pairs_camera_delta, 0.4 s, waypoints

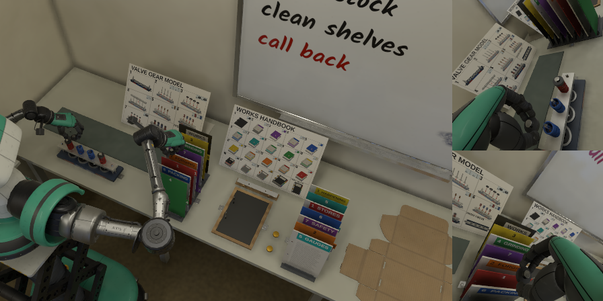R -200 -1 1535, -3 59 81, 71 -56 44, 21, tips 14 26 124, 25 62 126, 5 62 126, -10 43 56, -22 42 51. L -650 -61 1771, 2 59 81, -94 29 -18, 22, tips 15 -26 125, 24 -63 126, 7 -64 125, -10 -42 56, -22 -41 51. Base. Camera 1576, 3 -60 -80

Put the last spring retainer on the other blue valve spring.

R: position x=+0 y=+0 z=+0 grip=-15 thumb thumb_x=+1 thumb_y=+10 thumb_z=-2 index index_x=-1 index_y=-5 index_z=-1 middle middle_x=+1 middle_y=-5 middle_z=-2 ring ring_x=+0 ring_y=-1 ring_z=+1 little little_x=+1 little_y=+0 little_z=+0 | L: position x=+8 y=+22 z=+18 rotation rx=+0.2 ry=+0.5 rz=-0.4 grip=-15 thumb thumb_x=+1 thumb_y=-13 thumb_z=-3 index index_x=-1 index_y=+7 index_z=-2 middle middle_x=+0 middle_y=+4 middle_z=-1 ring ring_x=+0 ring_y=+1 ring_z=+0 little little_x=+0 little_y=+0 little_z=+0 | base forward=+0 left=+0 turn_left=+0.0
